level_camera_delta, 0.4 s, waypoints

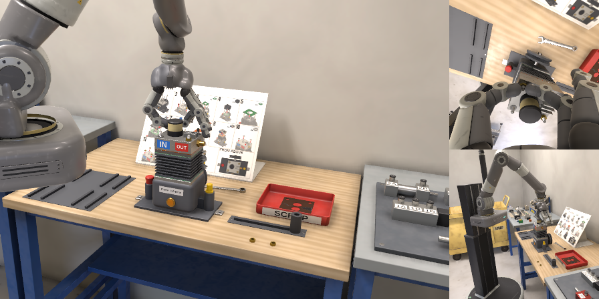R -131 355 1201, 0 100 0, 100 0 0, 6, tips 0 -17 158, 30 99 175, 0 12 161, -30 96 176. Base. Camera 1354, 1 33 95, 100 -4 0

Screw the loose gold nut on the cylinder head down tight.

R499500501500500500511t500496499i500514491m500507500r500515491
